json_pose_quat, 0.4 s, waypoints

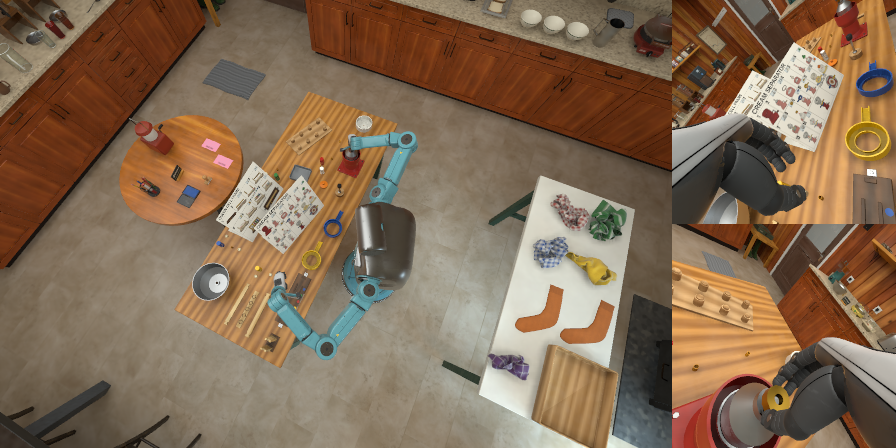R 279 -633 235, 0 0 -100, 25 -97 0, 29, tips 16 25 124, 24 68 125, 6 69 125. L 475 262 336, 0 0 -100, -50 87 0, 28, tips 15 -26 124, 24 -68 125, 6 -68 125. Base. Camera 142 364 1762, 9 -30 -95, -98 -18 -3
{"right": {"position": [0.279, -0.633, 0.235], "rotation": [0.001, -0.992, -0.128, 0.001], "gripper": 0.029, "thumb": [0.016, 0.025, 0.124], "index": [0.024, 0.068, 0.125], "middle": [0.006, 0.069, 0.125]}, "left": {"position": [0.475, 0.262, 0.336], "rotation": [0.002, 0.259, -0.966, 0.001], "gripper": 0.028, "thumb": [0.015, -0.026, 0.124], "index": [0.024, -0.068, 0.125], "middle": [0.006, -0.068, 0.125]}, "base": [0.000, 0.000, 0.000]}

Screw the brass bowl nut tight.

{"right": {"position": [0.278, -0.632, 0.235], "rotation": [0.001, -0.893, -0.450, 0.004], "gripper": 0.038, "thumb": [0.015, 0.020, 0.124], "index": [0.024, 0.074, 0.125], "middle": [0.006, 0.074, 0.125]}, "left": {"position": [0.474, 0.262, 0.337], "rotation": [0.002, 0.259, -0.966, 0.000]}}
